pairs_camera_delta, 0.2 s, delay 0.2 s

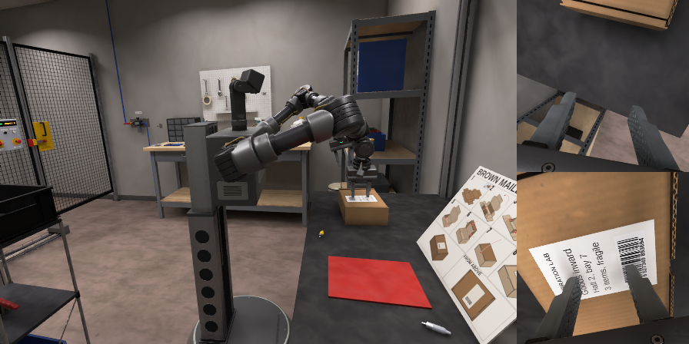R 422 91 1159, 11 90 42, -98 3 18, 47. L 425 -46 1355, 28 94 19, -94 24 23, 55. Base. Camera 476, -5 -97 -24

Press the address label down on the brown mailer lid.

R: position x=-16 y=+6 z=+4 | L: position x=-1 y=-1 z=+0 rotation rx=+0.0 ry=+0.0 rz=-0.1 | base forward=+0 left=+0 turn_left=+0.0
